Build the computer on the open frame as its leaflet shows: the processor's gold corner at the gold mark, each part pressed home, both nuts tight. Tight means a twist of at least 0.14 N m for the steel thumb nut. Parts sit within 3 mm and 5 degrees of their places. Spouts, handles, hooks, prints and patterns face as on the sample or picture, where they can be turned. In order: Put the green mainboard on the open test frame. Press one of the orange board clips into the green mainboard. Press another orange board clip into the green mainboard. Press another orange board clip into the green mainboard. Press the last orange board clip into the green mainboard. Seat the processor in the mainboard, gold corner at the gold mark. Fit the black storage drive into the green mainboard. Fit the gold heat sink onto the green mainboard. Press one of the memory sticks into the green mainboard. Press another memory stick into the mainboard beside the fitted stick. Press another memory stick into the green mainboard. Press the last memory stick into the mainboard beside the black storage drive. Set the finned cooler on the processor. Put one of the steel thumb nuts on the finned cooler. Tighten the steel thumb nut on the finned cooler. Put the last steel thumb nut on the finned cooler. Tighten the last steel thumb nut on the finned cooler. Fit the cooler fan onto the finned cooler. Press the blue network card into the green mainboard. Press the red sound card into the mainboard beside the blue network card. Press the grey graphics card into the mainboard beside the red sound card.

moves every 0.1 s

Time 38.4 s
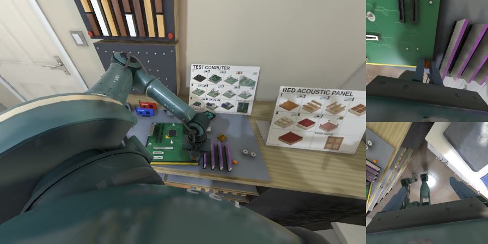C545 R596564242500600500569500428110e614519170 L513628321500600500599500483015e453541351 E546544

L498512499
L498513499
L498512499
L499509499
L499505499
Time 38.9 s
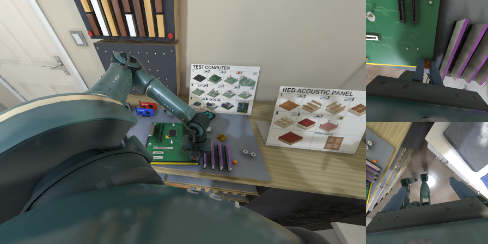C545 R596564242500600500569500428110e614519170 L512628321500600500599500483015e453541351 E546544

L500501500
L500498500500500500500
L500497500
hold
hold
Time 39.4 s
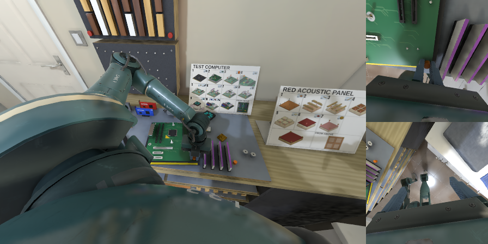C545 R596563242500600500569500428110e614519170 L512628320500600500599500483015e452541351 E546544

hold
hold
L500497500500500500510
L500497500500500500508
hold
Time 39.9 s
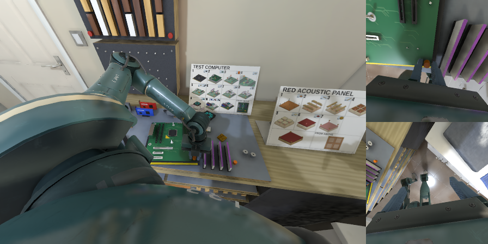C545 R596564242500600500569500428110e614519170 L512627320500600500599500483023e452541351 E546544

L500500500
hold
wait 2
L500496500
L500490500
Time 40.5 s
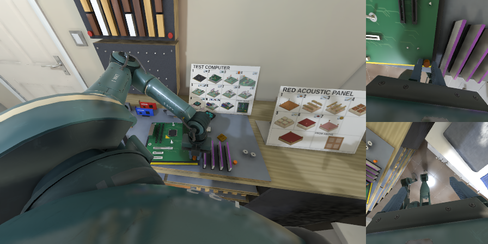C545 R596564242500600500569500428110e614519170 L513626320500600500599500483023e452540351 E546544

L500480500
L499472500
L499469500
L500470500
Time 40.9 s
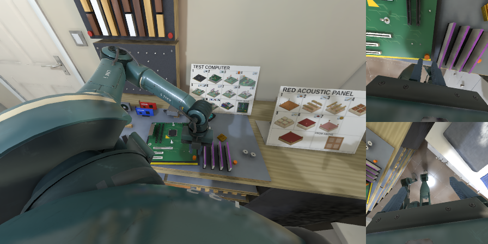C545 R596564242500600500569500428110e614519170 L512614320501600500599499483023e448536350 E546544

L500478500
L500486500
L500494500
hold
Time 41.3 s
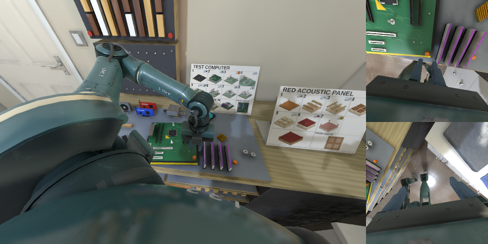C545 R596564242500600500569500428110e614519170 L512609320500600500599500483023e447534350 E546544

L500500500
hold
B500500501
B501499509
B502497523
B503494539
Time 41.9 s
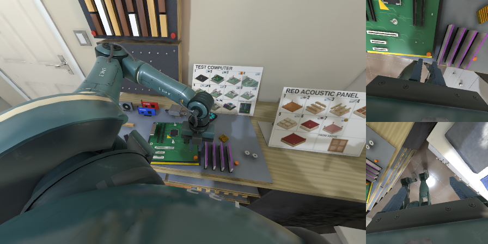C545 R596564242500600500569500428110e614519170 L512609320500600500599500483023e447534350 E546544

B504492552
B505491562
B506490567
B506489570
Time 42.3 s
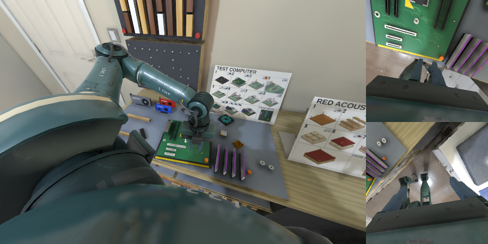C545 R596564242500600500569500428110e614519170 L512609320500600500599500483023e447534350 E546544

B506490567
B505492559
B504493549
B502495535
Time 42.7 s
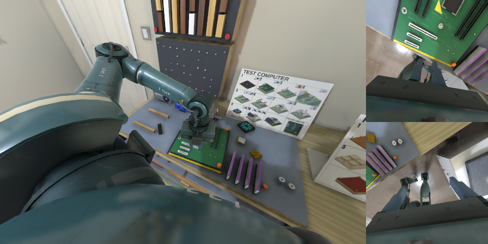C545 R596564242500600500569499428110e614519170 L512609320500600500599500483023e447534349 E546544

B501497519
hold
hold
hold
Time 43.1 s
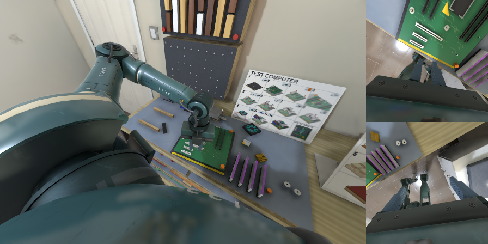C545 R596564242500600500569500428110e614519170 L512609320500600500599500483023e447534350 E546544

hold
hold
R503503497 L505501498500498500511
R508506493 L512502494500496500500
